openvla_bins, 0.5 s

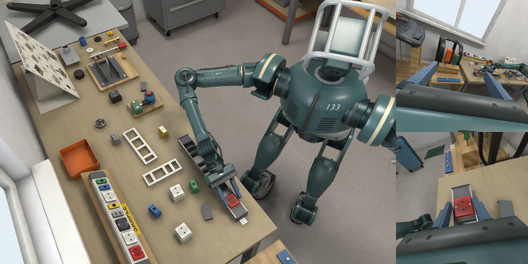R 126 246 1183, 45 89 2, -85 43 -30, 48. L 648 248 879, -98 21 -5, -21 -85 48, 110. Base. Camera 1893, -2 -62 -78

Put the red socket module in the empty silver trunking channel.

128 127 126 128 128 128 113 128 128 128 128 128 128 255 128 128 128
